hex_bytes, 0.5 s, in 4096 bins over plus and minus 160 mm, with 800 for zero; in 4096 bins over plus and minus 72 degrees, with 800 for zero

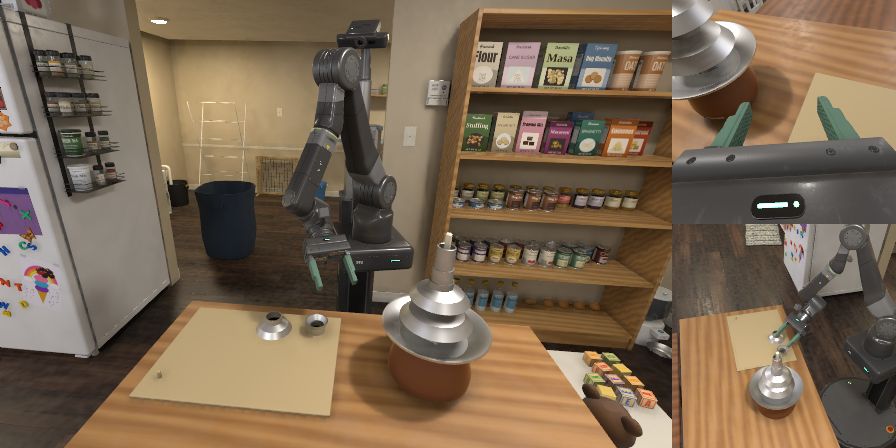R 12 401 679, 29 50 -82, -94 0 -34, 75. Base. Camera 565, 1 35 94, 100 -3 0

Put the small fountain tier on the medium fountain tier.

419C4360A6998038D2511800800800
